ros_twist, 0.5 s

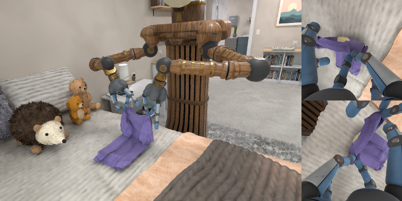R 600 -76 184, -3 37 -93, 99 -11 -8, 1, tips 0 2 175, 115 0 177, 2 23 176, -116 0 177. L 599 96 189, 3 -37 -93, -81 53 -24, 0, tips 0 11 182, 115 0 177, 1 -8 183, -124 0 174. Base. Camera 1311 647 618, -74 -56 -37, -58 81 -7

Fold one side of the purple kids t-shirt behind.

right_twist: {linear: {x: -0.082, y: -0.013, z: -0.060}, angular: {x: -0.08, y: -0.21, z: 0.58}}
right_gripper: {position: 0.000}
right_thumb: {thumb_x: 0.000, thumb_y: 0.000, thumb_z: 0.000}
right_index: {index_x: 0.000, index_y: 0.000, index_z: 0.000}
right_middle: {middle_x: 0.000, middle_y: 0.000, middle_z: 0.000}
right_ring: {ring_x: 0.000, ring_y: 0.000, ring_z: 0.000}
left_twist: {linear: {x: -0.082, y: -0.007, z: -0.058}, angular: {x: 0.11, y: -0.16, z: -0.47}}
left_gripper: {position: 0.000}
left_thumb: {thumb_x: 0.000, thumb_y: 0.000, thumb_z: 0.000}
left_index: {index_x: 0.000, index_y: 0.000, index_z: 0.000}
left_middle: {middle_x: 0.000, middle_y: 0.000, middle_z: 0.000}
left_ring: {ring_x: 0.000, ring_y: 0.000, ring_z: 0.000}
cmd_vel: {linear: {x: 0.000, y: 0.000}, angular: {z: 0.000}}
